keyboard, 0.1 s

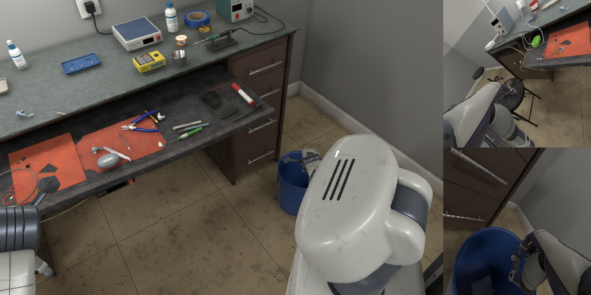R 330 1183 1014, 4 98 20, 20 -20 96, 5, tips 17 32 107, 18 60 108, 7 45 63, -10 43 57, -22 42 51. L -414 596 281, 0 100 0, 96 0 -27, 96, tips 15 12 123, 21 -106 124, 4 -106 125, -13 -107 122, -28 -104 102. Base. Camera 1503, -3 72 69, 100 5 0

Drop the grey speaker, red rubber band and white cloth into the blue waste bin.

R> x3 thumb 0 -3 2 index 0 4 2 ring 0 0 1
